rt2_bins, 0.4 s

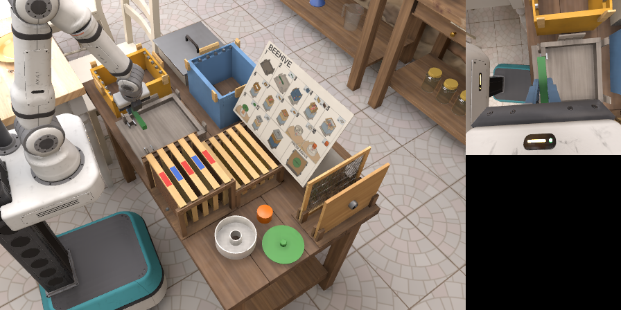R 342 125 208, -5 36 -93, 99 15 0, 15. Base. Camera 225 -966 1288, 26 56 -79, 91 -42 0

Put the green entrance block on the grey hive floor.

0 126 150 104 128 128 128 240 128 128 128
